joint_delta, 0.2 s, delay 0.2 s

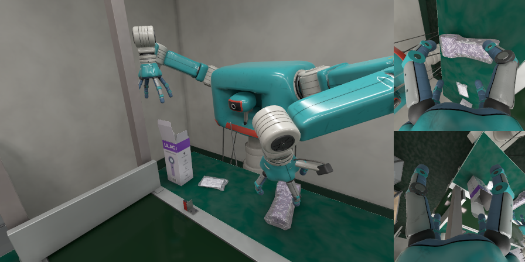R joints 114 49 -78 88 115 -97 -26, 467 -130 301, 0 0 -100, 0 100 0, 126, tips 0 -73 123, 72 0 123, 0 72 123, -72 0 123. L joints 87 82 -91 105 -55 90 100, 351 350 115, -49 -18 -86, 32 87 -37, 105, tips 0 60 123, 59 0 123, 0 -59 124, -59 0 124. Torso joints 339. Base. Camera 768 594 435, -52 -78 -35, -81 58 -7

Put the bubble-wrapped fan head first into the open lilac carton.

L439443481408534523439500t500501500i500500500m500500500r500500500 B500500500
